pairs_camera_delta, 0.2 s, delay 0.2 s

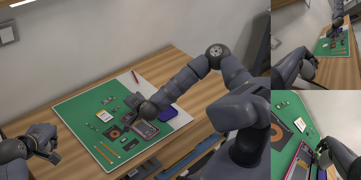R -3 85 1376, 13 35 93, -66 -66 35, 1, tips 17 35 107, 18 59 108, 7 43 74, -10 40 66, -22 39 59. L -252 175 998, 5 54 84, -24 83 -51, 0, tips 21 -44 80, 17 -48 125, 6 -44 74, -10 -40 66, -22 -39 60. Base. Camera 1796, 2 -75 -66

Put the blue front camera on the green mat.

R: position x=+1 y=+3 z=+5 rotation rx=+6.3 ry=+5.3 rz=-2.9 grip=-1 thumb thumb_x=+0 thumb_y=+0 thumb_z=+0 index index_x=+0 index_y=+0 index_z=+0 middle middle_x=+0 middle_y=+0 middle_z=+0 ring ring_x=+0 ring_y=+0 ring_z=+0 little little_x=+0 little_y=+0 little_z=+0 | L: position x=+0 y=+0 z=+0 thumb thumb_x=+0 thumb_y=+0 thumb_z=+0 index index_x=+0 index_y=-1 index_z=+0 middle middle_x=+0 middle_y=+0 middle_z=+0 ring ring_x=+0 ring_y=+0 ring_z=+0 little little_x=+0 little_y=+0 little_z=+1 | base forward=+0 left=+0 turn_left=+0.0
